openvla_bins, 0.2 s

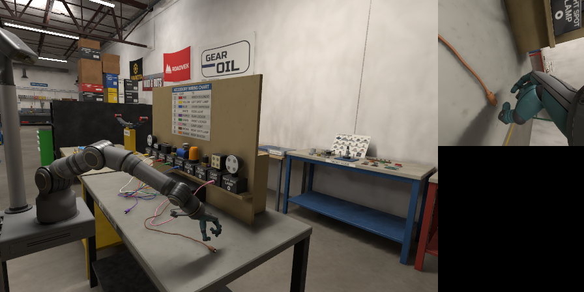R -19 337 831, 26 95 -15, 70 -8 71, 14, tips 14 21 90, 14 59 92, 5 37 62. Base. Camera 1383, 4 -99 -15

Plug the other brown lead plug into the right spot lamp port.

126 142 130 128 125 128 45 128 128 128 128 128 128 128 128 128 128 128 128
